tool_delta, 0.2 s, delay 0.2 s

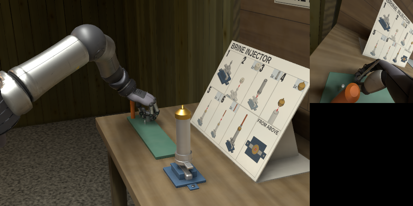R -40 512 1310, 8 96 27, 96 0 -28, 14, tips 13 24 105, 20 50 106, 5 52 105, -8 34 56. Base. Camera 541, -1 34 94, 100 4 0

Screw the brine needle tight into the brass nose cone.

R500509452509498469486t501508498i499498497m500495499r500500497 B500500500
